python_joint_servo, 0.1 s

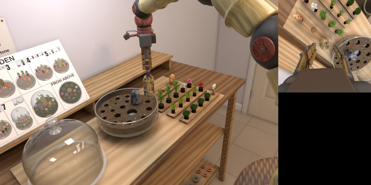R joints 40 39 12 59 0 69 116, 605 -481 189, 0 1 -100, -40 92 1, 66. Torso joints 247. Camera 223 422 644, 38 -77 -51, -92 -39 -9
arm.servo_j([0.700, 0.687, 0.213, 1.030, 0.005, 1.212, 2.026])
arm.gripper.move(0.066)
torso.move(0.247)

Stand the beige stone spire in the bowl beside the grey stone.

arm.servo_j([0.699, 0.687, 0.216, 1.031, 0.004, 1.205, 2.028])
